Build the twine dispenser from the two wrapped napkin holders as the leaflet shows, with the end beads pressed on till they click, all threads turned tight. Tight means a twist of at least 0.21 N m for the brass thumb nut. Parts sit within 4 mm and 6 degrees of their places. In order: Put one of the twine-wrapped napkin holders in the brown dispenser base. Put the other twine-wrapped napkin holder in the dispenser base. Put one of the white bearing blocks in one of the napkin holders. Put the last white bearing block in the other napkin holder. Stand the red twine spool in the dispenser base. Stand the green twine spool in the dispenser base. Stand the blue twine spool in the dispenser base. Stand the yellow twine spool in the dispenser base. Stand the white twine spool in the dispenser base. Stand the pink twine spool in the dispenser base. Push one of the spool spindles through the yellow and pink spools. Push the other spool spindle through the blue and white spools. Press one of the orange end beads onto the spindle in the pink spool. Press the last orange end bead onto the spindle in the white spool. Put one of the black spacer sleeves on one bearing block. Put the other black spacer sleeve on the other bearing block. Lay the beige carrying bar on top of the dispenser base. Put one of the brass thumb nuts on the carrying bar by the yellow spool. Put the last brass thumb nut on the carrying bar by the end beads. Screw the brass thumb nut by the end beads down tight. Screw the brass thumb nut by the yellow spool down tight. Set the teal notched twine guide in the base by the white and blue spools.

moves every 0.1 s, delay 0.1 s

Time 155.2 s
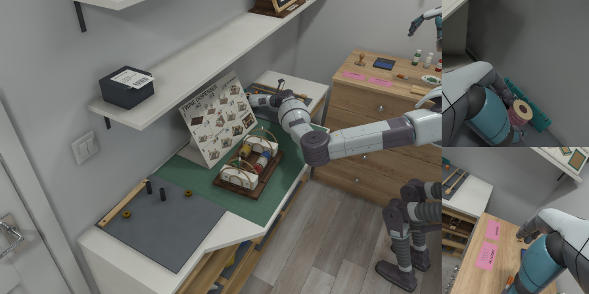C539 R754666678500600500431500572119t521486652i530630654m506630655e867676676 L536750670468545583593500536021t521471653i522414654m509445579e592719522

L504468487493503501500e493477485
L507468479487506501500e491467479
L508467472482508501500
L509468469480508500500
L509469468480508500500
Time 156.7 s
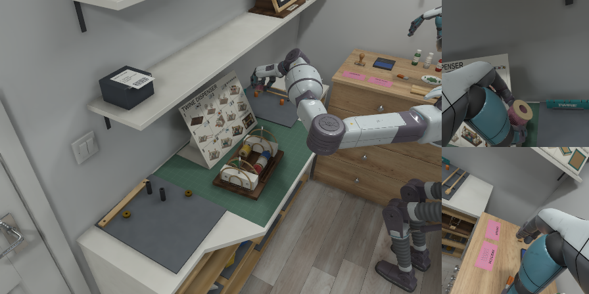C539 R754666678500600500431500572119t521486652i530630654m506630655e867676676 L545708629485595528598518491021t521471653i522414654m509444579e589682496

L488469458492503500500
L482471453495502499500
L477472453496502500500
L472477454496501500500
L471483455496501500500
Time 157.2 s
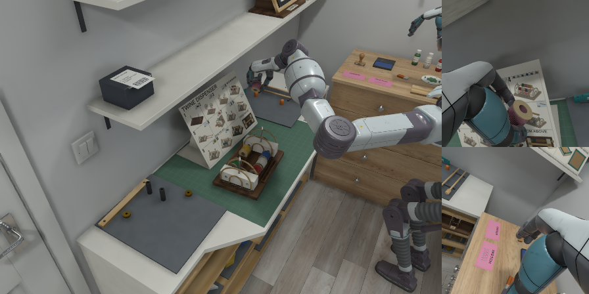C539 R754666678500600500431500572119t521486652i530630654m506630655e867675676 L537694607486598516597517483021t521471653i522414654m509444579e592676484

L473491455496501500500e510498471
L477499454496502500500e511500471
L480507456493503501500e510500474
L484514459489504501500
L487521462487505501500
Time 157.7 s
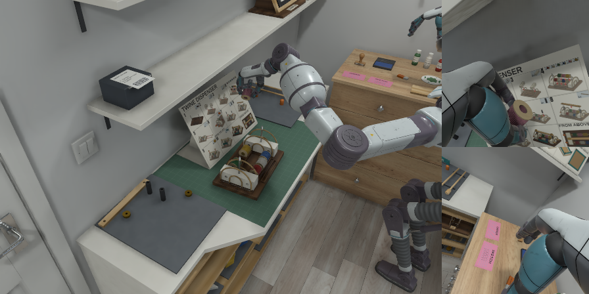C539 R754666678500600500431500572119t521486652i530630654m506630655e867676676 L525693584486599508596515478021t521471653i522414654m509444579e597676470

L490527462486505501500
L492533461486506501500
L494538460486506500500
L495541460486506500500
L496543460485506501500
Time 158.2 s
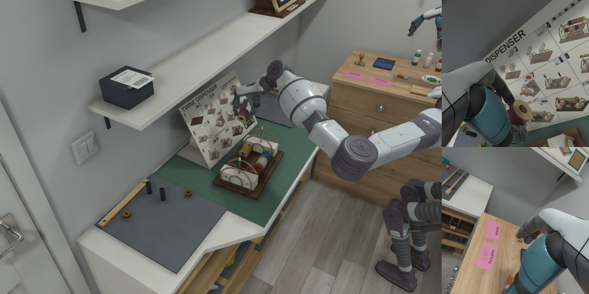C539 R754666678500600500431500572119t521486652i530630654m506630655e867676676 L521708563484598486593510465021t522471653i522414654m509444579e602679460

L496543460485506501500
L496543461486505500500
L496542463487505500500
L497541468488505501500
L498537479
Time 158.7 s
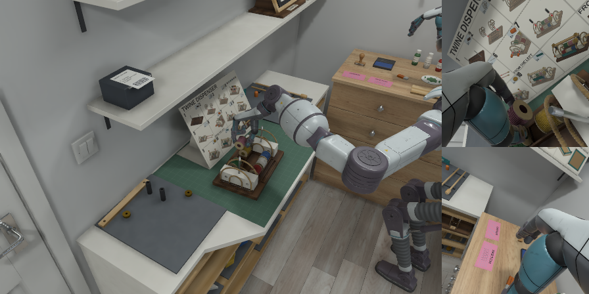C539 R754666678500600500431500572119t521486652i530630654m506630655e867676676 L518729543481591464589501455021t522471653i522414654m509444579e608682450

L499530491497501500500
L500518498
hold
L500501500
hold
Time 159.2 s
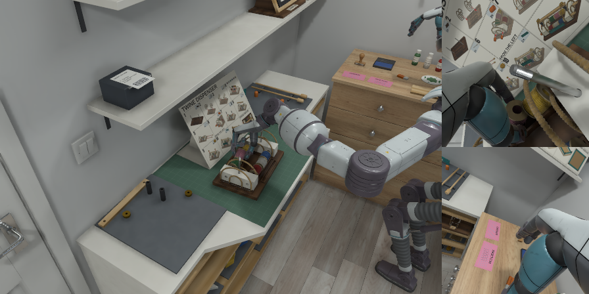C539 R754666678500600500431500572119t521486652i530630654m506630655e867676676 L518740539480590460588499453021t522470653i523414654m509444579e609683447

hold
L500503501494499503500
L501506502488498506500
L501508503484497508500e486500519
L500506502484496508500e487500520
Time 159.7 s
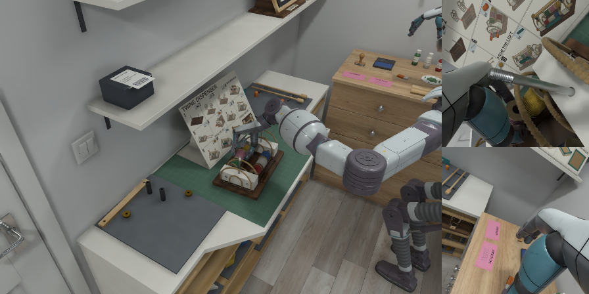C539 R754666678500600500431500572119t521486652i530630654m506630655e867676676 L518741539476584451589499455021t522471653i522414654m509444579e608684450

L500503502489497507500e491503515
L501504501494499503500
L501504500
L500507500
L500509501
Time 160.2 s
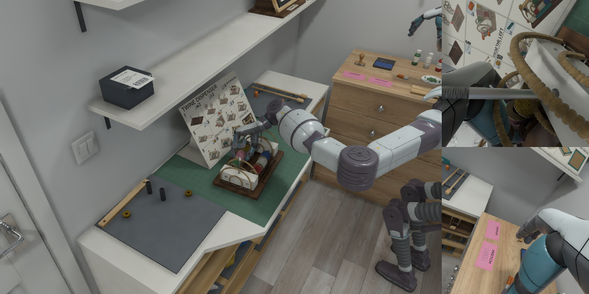C539 R754666678500600500431500572119t521486652i530630654m506630655e867675676 L518742538473576441591500458021t522471653i522414654m509444579e604685455

L500510501
L500510501
L500509500
hold
L500508500496499503500
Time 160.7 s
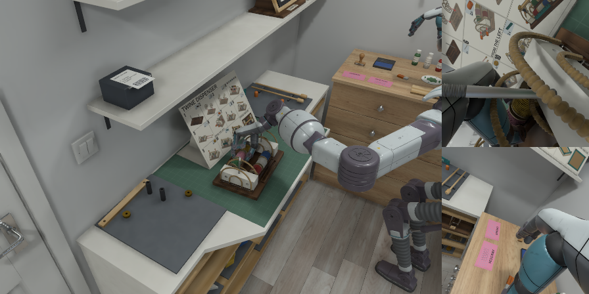C539 R755666678500600500431500572119t521486652i530630654m506630655e867676676 L518743539474578443590499457021t521471653i522414654m509444579e604685455

hold
hold
hold
L500507500t501495499i501505499
L500503500t501500500i500501500
